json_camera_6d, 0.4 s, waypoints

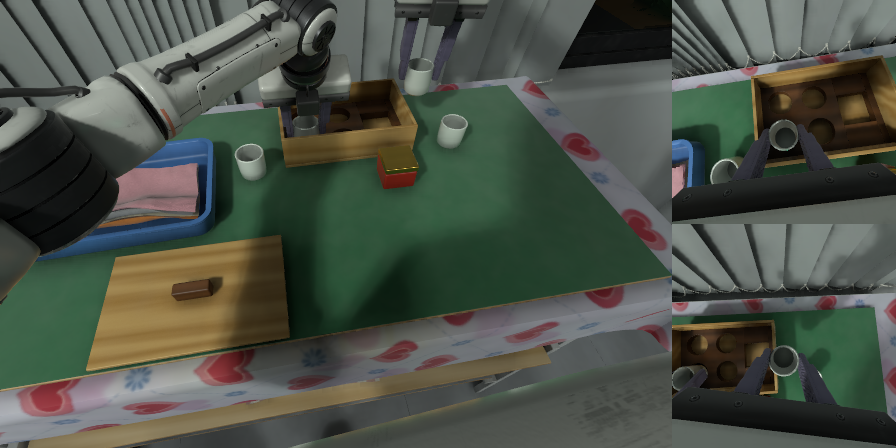R 153 -282 607, 1 36 93, 100 3 -2, 49. L -56 -182 621, -7 19 98, 99 -13 10, 49. Base. Head -12 53. Camera 457, 0 -60 -80
{"right": {"position": [0.153, -0.282, 0.607], "rotation": [0.033, -0.932, 0.361, 0.999, 0.028, -0.020], "gripper": 0.049}, "left": {"position": [-0.056, -0.182, 0.621], "rotation": [-0.147, -0.974, 0.173, 0.986, -0.131, 0.100], "gripper": 0.049}, "base": [0.000, 0.000, 0.000], "head": [-0.217, 0.930]}

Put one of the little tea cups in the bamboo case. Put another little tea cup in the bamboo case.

{"right": {"position": [0.153, -0.282, 0.607], "rotation": [0.034, -0.932, 0.362, 0.999, 0.028, -0.020], "gripper": 0.045}, "left": {"position": [-0.056, -0.182, 0.622], "rotation": [-0.148, -0.973, 0.178, 0.986, -0.132, 0.100], "gripper": 0.045}, "base": [0.000, 0.000, 0.000], "head": [-0.217, 0.930]}
